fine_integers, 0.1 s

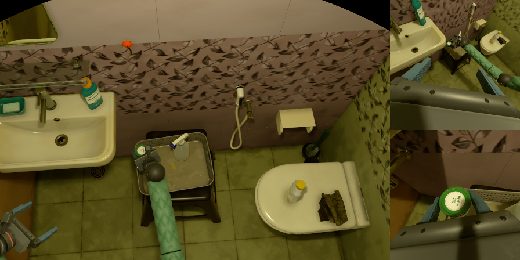R 964 -199 627, 76 29 -57, 36 -93 1, 67. L 577 99 1118, 54 -54 -64, -74 -66 -7, 110. Camera 253 -341 2414, 40 -6 -91, -13 -99 1
96431,-19908,62694,-26027,-4951,-13559,6688,57665,9884,111837,23654,-11028,11454,11000

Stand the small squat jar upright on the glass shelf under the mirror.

95770,-20104,67423,-25186,-6462,-13053,6200,57623,9851,111857,23654,-11035,11468,11000
